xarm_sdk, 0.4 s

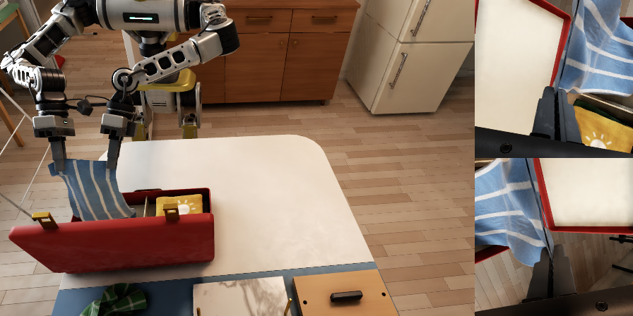R 647 -106 277, 63 12 -77, 76 9 64, 2. L 634 15 276, 65 -15 -75, -76 -8 -65, 2. Base. Camera 1200 312 841, -73 2 -68, 0 100 3
right.set_servo_cartesian([646.9, -106.1, 276.6, 140.2, -2.1, 98.6])
right.set_gripper_position(17)
left.set_servo_cartesian([633.6, 14.7, 275.9, -139.2, -9.4, -92.0])
left.set_gripper_position(18)
base.move(0.0, 0.0, 0.0)

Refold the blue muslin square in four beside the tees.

right.set_servo_cartesian([680.9, -102.8, 252.5, 137.1, -2.0, 98.8])
right.set_gripper_position(0)
left.set_servo_cartesian([667.5, 18.5, 251.3, -136.5, -9.2, -92.5])
left.set_gripper_position(31)
base.move(0.0, -0.1, 0.0)
